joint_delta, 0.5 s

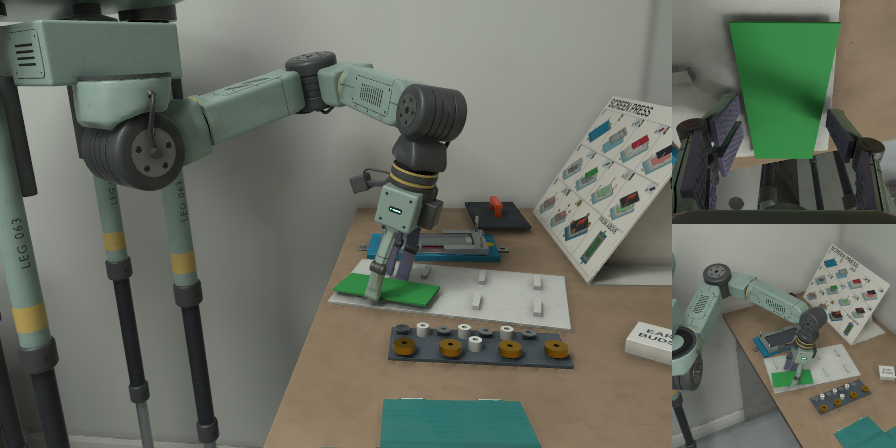R joints -88 102 90 119 69 95 138, 537 186 30, -25 -6 -97, 21 -98 0, 75. Torso joints 605. Base. Camera 953 -424 339, -61 74 -29, 78 63 -4

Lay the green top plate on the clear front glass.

R501499501500502500504486 B500500500
